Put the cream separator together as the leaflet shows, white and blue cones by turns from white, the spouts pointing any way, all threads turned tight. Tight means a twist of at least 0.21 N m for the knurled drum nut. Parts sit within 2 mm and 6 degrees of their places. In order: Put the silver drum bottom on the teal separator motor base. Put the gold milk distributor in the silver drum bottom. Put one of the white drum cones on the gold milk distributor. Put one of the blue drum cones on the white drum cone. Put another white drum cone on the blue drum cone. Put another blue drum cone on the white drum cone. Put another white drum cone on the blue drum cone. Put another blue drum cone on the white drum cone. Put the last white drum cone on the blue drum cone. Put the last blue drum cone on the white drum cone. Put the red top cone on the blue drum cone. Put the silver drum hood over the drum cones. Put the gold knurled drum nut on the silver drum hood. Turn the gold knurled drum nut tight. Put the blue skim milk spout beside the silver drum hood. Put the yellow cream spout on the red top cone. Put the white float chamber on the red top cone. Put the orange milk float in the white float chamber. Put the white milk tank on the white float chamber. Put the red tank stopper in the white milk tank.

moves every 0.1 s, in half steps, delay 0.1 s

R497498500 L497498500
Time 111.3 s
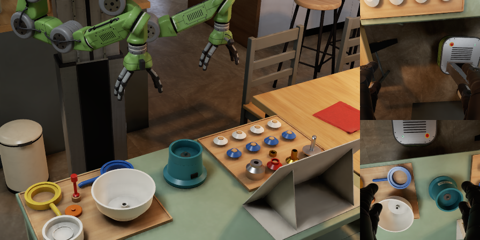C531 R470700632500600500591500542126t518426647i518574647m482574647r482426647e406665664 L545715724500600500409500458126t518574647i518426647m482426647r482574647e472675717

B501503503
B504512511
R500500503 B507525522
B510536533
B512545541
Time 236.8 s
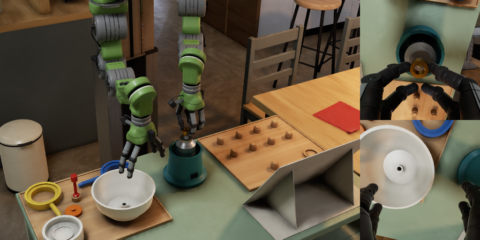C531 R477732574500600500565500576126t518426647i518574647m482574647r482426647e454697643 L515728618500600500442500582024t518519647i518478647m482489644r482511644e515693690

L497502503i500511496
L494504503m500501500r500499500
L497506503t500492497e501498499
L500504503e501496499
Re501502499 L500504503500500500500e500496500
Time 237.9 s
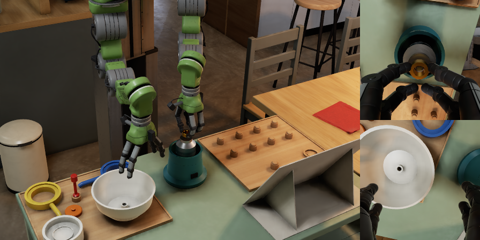C531 R477732574500600500565500576126t518426647i518574647m482574647r482426647e454697643 L515730618500600500442500582022t518518647i518480647m482491644r482510644e515693691

L504500498500546500500t500493497i500510497m500498500r500501500
L505500494500588500500t500494498i500509498m500498501r500502501
L504500493500608500500
L501498490500612500500t500493498i500511497m500501500r500499500
L498500490500614500500t500492497i500513496m500503499r500497499
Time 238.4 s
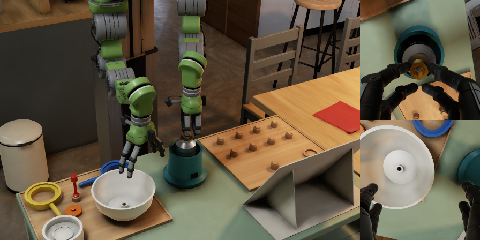C531 R477732574500600500565500576126t518426647i518574647m482574647r482426647e454697643 L516730616500600501515499599023t519518647i518479647m482489645r482511644e515689690

L497500492499612499500t500491496i500514495m500504498r500496498
L495498493497612500500i500515495
L493498496500612500500t500491497m500503499r500498499
L490498496500612500500t500490497i500517495m500503499r500497499e497492492
L489500498500612500500t500489496i500518494m500504498r500496498e495502493
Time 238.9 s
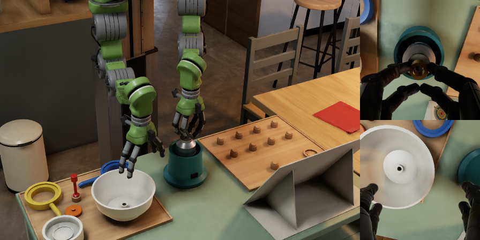C531 R477732574500600500565500576126t518426647i518574647m482574647r482426647e454697643 L514730613500600500589500546022t519517647i518479647m482493643r482507643e514684689

L489500500500612500500i500516495m500503499r500497499e496502496
L489498503500612500500t499490497i500515496m500501500r500499500e496498499
L489498506500612500500t499491497i500514496m500499500r500501500e496502502
L489500509500614500500t500492497i501513496m500499500r500501500e496504504
L491500510500614500500t500493498i501511497m500498501r500502501e496502507
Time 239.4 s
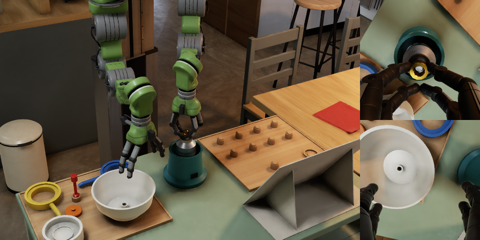C531 R477732574500600500565500576126t518426647i518574647m482574647r482426647e454697643 L511730613500600500584500445021t518517647i518480647m482493643r482508643e513685689

L492500512500612500500t500494498i501510497m500497501r500503501e498502509
L495500514500612500500e499504510
L496500516499612501500i501509497m500498501r500502501e499502510
L499500516500612500500e500500511
Re501502499 L501500517500612500500t500493497i501510497e500500508
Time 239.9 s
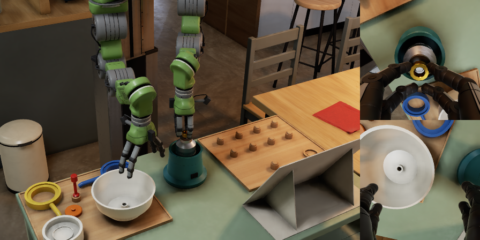C531 R477732574500600500564500576126t518426647i518574647m482574647r482426647e454697643 L509730616500600500483500402021t518518647i518480647m482489644r482511644e513685692

L502500515500612500500m500501499r500499499e502506507
Re500504497 L506500514500612500500e503502508
L509500514500612500500t500491497i501513496m500504499r500496499e505500507
L510500512500612500500t500489496i501515495m500506498r500495498e504502504
L512500508500614500500t500488496i501517494m500506498r500494498e504500501
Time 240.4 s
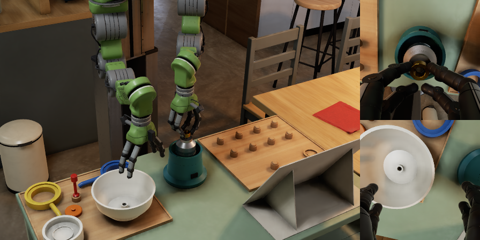C531 R477732574500600500564500576126t518426647i518574647m482574647r482426647e454697643 L511730619500600500410500457021t519518647i518481647m482492643r482508643e513686694

L512500505500606500500i501515495m500503499r500497499
L509500505500566500500t499490496i501514495m500501499r500499499
Lt499491497i501512496m500499500r500501500
Lt500492498i501511497m500498501r500502501
Lt500492497i501510497m500498501
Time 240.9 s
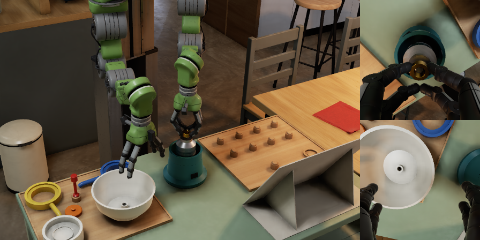C531 R477732574500600500565500576126t518426647i518574647m482574647r482426647e454697643 L513730619500600500401500517021t518517647i518481647m482493643r482508643e514684695

Lt500494498i501508498
L500500503t500498499i500503499m500500499r500500499
Lt500501500i500499500
Lt500501500m500499500r500501500
Lt500502500i500498500m500498500r500502500
Lt500502500i500498500m500497501r500503501
Lt500505500i500495500m500492501r500508501
Lt500508499i500494499m500487502r500513502
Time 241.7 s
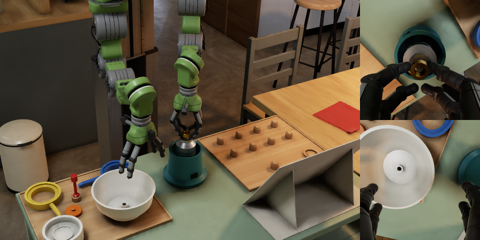C531 R477732574500600500564500576126t518426647i518574647m482574647r482426647e454697643 L513731619500600500401500516028t519521647i518478647m482490643r482511643e514684695

Lt500506499i500497499m500487502r500512502
Lt500502500i500499500m500491502r500509502
L499498504500494500500m500495501
L492500506500454500500m500497501r500503501e498516496
L488500508500412500500
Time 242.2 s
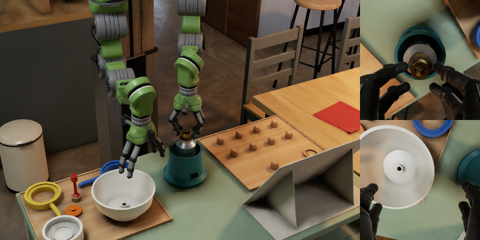C531 R477732574500600500564500576126t518426647i518574647m482574647r482426647e454697643 L512730619500600500400500510038t519527647i518473647m482475646r482525646e514686695

L485500505500394500500
L486498498500390500500
L487500493500390500500e494508483
L488498489500390500500e495498485
L491500489500390500500e496496483
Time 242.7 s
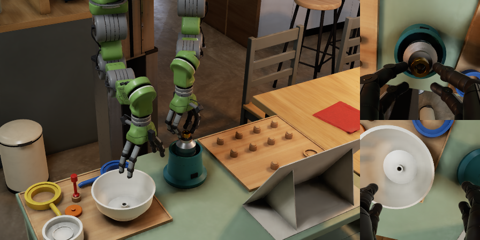C531 R477732574500600500565500576126t518426647i518574647m482574647r482426647e454697642 L509731618500600500438500422037t519527647i518474647m482474646r482526646e512689692

Re501498499 L495498487500390500500e498502482
L499498486500390500500
L501498487499390499500e501500482
L505498488499390499500e502496486
Re500500497 L508498488499390501500e505500486
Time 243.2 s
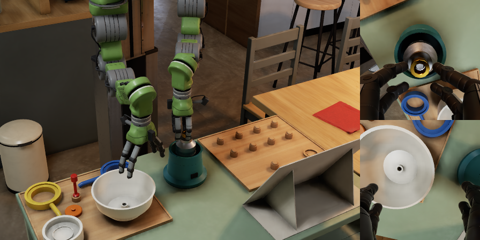C531 R477732574500600500565500576126t518426647i518574647m482574647r482426647e454697643 L508731614500600501536500407037t519527647i518474647m482474646r482526646e512690688

Re500498497 L512500490499388501500e507502487
L514498494500388500500
L515498498500390500500e505500494
L517498499499390499500e506496497
L517498502499390499500e506500500
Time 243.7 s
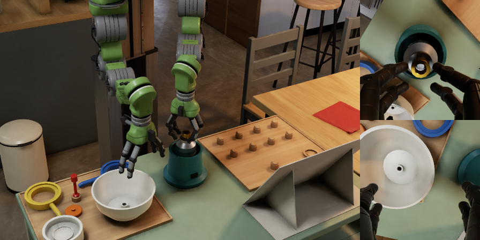C531 R477732574500600500564500576126t518426647i518574647m482574647r482426647e454696643 L512731611500600500600500495037t519527647i518474647m482474646r482526646e513690686

L516500506500390500500e507502501
L516498509500388500500e507500504
L515498514500388500500e507502507
L512498516500390500500e507504510
L508500518500390500500e506502511
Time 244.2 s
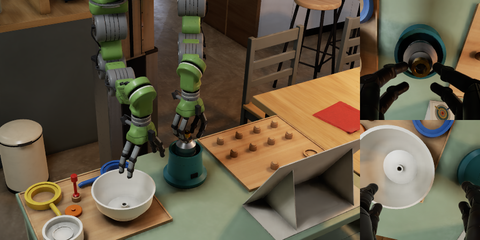C531 R477732574500600500564500576126t518426647i518574647m482574647r482426647e454696643 L516731613500600500563500578037t519527647i518474647m482474646r482526646e515690687

Re501502499 L505498518500390500500e503496514
L502498518500390500500
L498500520500390500500
L497500519500396500500
L496498513500436500500
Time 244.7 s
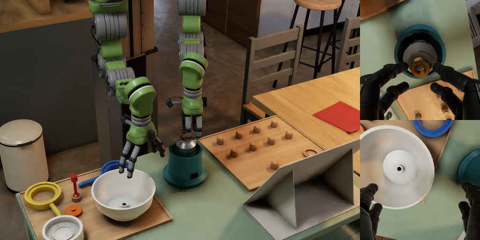C531 R477732574500600500564500576126t518426647i518574647m482574647r482426647e454697643 L516731617500600500466500594037t519527647i518474647m482474646r482526646e515694690

L497498506500478500500
hold
hold
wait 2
L502498504
hold
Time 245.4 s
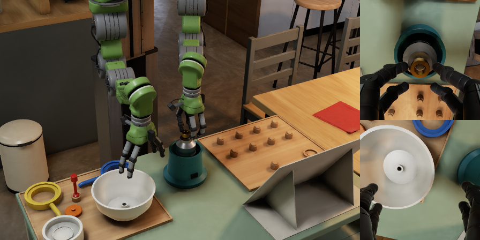C531 R477732574500600500564500576126t518426647i518574647m482574647r482426647e454697643 L516731618500600500449500586037t519527647i518474647m482474646r482526646e515694691

hold
hold
Lt500494500i500506500m500505500r500495500
Lt500489500m500510500r500490500
Lt500495500i500506500m500504500r500496500
Lt500498500i500506500m500505500r500495500
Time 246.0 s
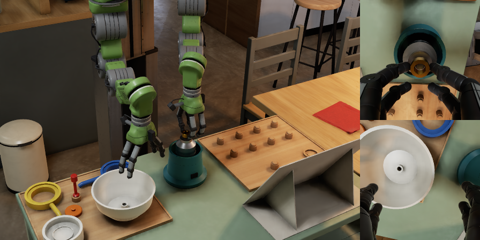C531 R477732574500600500565500576126t518426647i518574647m482574647r482426647e454697643 L516731618500600500449500586026t519520647i518478647m482481646r482519646e515694691

Lt500496498i500505498m500503499r500497499
Lt500491497i500511496m500509497r500491497
Lt500487495i500516493m500514494r500486494
Lt500487495i500517493m500512495r500488495
L501498501500506500500t500487495i500517494m500508497r500492497
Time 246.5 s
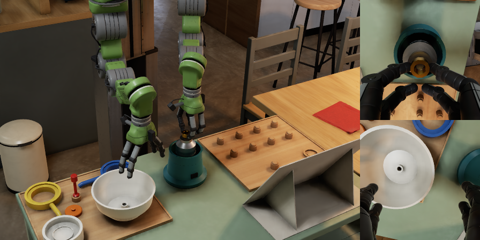C531 R477732574500600500565500576126t518426647i518574647m482574647r482426647e454697643 L516731618500600500449500586023t519519646i518480646m482493642r482507642e515695691

L501498501500516500500
L503498497500542500500m500503499r500497499
L504498493499578501500
L502498489499600501500
L499498486499608499500
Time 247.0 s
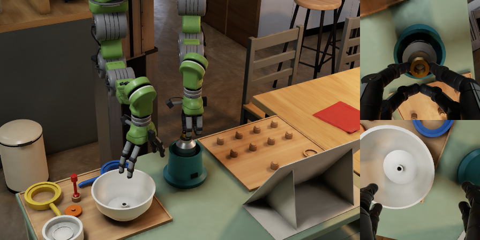C531 R477732574500600500565500576126t518426647i518574647m482574647r482426647e454697643 L517731616500600500499500600023t519519646i518480646m482493642r482506642e516692689

L495498487499608499500
L494498489500608500500
L490498491500608500500
L488498492499610501500
L486498495499610501500
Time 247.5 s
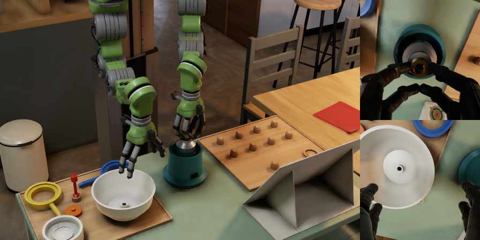C531 R477732574500600500565500576126t518426647i518574647m482574647r482426647e454697643 L515731612500600500585500552023t519519646i518480646m482493642r482506642e515686687

L484498499500608500500
L483498504500608500500e493498496
L483498506500608500500e493510499
L485498508500608500500e494506503
L486500512500608500500e495502506
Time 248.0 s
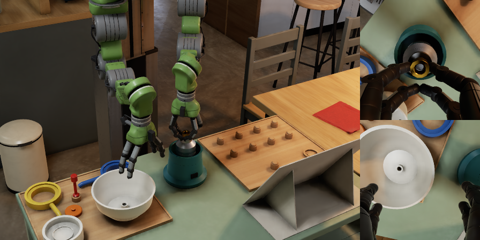C531 R477732574500600500565500576126t518426647i518574647m482574647r482426647e454697643 L510731612500600500589500455023t519519646i518480646m482493642r482506642e513685687

L489500515500608500500e496502510
L491498516500608500500e496502510
L494500519500608500500e498504511
L497500519500608500500e499504513
Re500502497 L501500520500608500500e501500514
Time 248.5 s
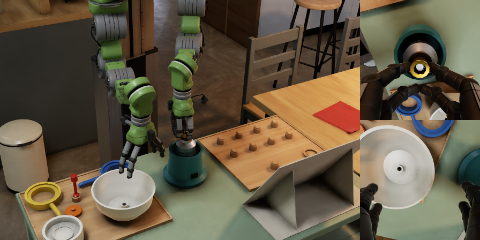C531 R477732574500600500565500576126t518426647i518574647m482574647r482426647e454697643 L508731615500600500508500400023t519519646i518480646m482493642r482506642e512686691

L504500520500610500500e502502513
Re500504497 L506498520500610500500e503500511
Re500506497 L509498517500608500500e505498510
L512500514500608500500e505502507
L515500514500608500500e506504505
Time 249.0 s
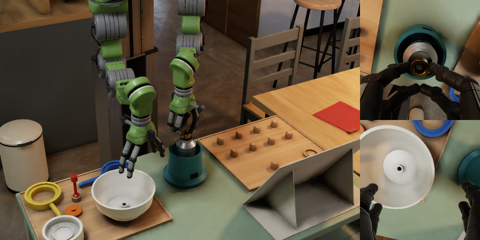C531 R477732574500600500565500576126t518426647i518574647m482574647r482426647e454697642 L510731619500600500419500441023t519519646i518480646m482493642r482506642e513686695

L516498509501608499500e506502503
Re501502499 L517500505501608499500e507496498
L513500504500584500500
L507498504500542500500
hold
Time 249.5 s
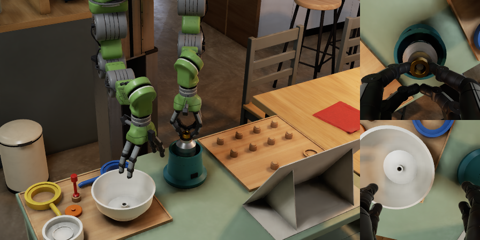C531 R477732574500600500565500576126t518426647i518574647m482574647r482426647e454697642 L513731620500600500401500516023t519519646i518480646m482493642r482506642e514685696

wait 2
Lt500494498i500509497m500502499r500498499
Lt500501500i500501500m500501500r500499500
Li500499500m500499500r500501500
Lt500501500i500498500m500498500r500502500
Lt500501500i500498500m500497500r500503500
Lt500502500i500497500m500497500r500503500
Lt500506500i500495500m500488503r500512503
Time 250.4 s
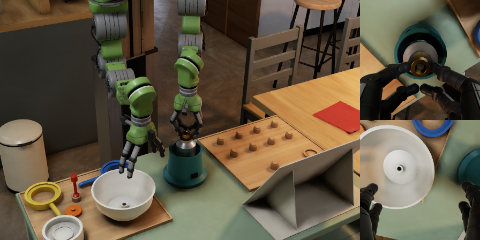C531 R477732574500600500564500576126t518426647i518574647m482574647r482426647e454697642 L513731620500600500401500516028t519522647i518478647m482491642r482509642e514685696

Li500496500m500486503r500514503
Lt499502500m500488503r500512503
Lm500492502r500508502
L496498502500474500500
L489498503500426500500
